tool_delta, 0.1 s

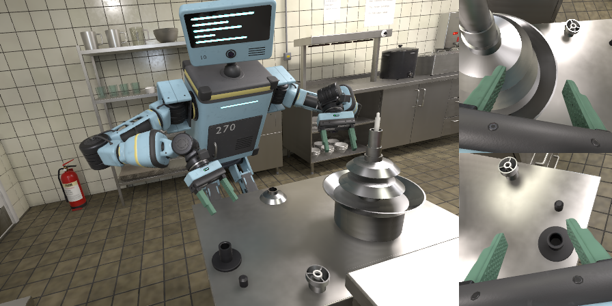R -58 391 630, 48 72 -50, -71 -1 -70, 76. L 330 311 778, -7 70 -71, -99 1 11, 73. Base. Camera 568, -4 35 93, 99 10 0

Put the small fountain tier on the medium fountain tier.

R500500500 L485549505486499515500 B500500500
